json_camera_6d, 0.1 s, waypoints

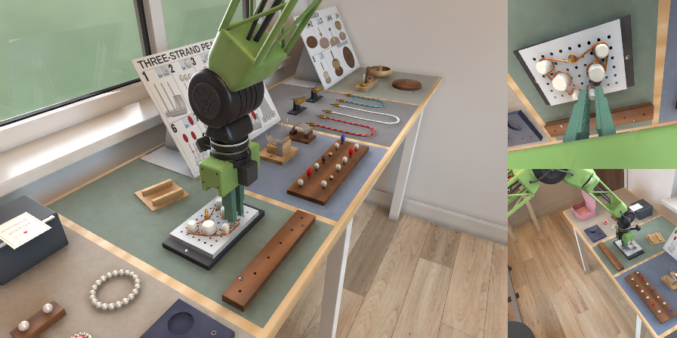R -36 92 660, 2 86 50, 55 -43 71, 11. Camera 446, -2 -86 -50
{"arm": {"position": [-0.036, 0.092, 0.660], "rotation": [-0.834, -0.262, 0.486, 0.551, -0.431, 0.714], "gripper": 0.011}}

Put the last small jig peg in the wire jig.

{"arm": {"position": [-0.036, 0.096, 0.662], "rotation": [-0.842, -0.255, 0.475, 0.539, -0.435, 0.722], "gripper": 0.008}}
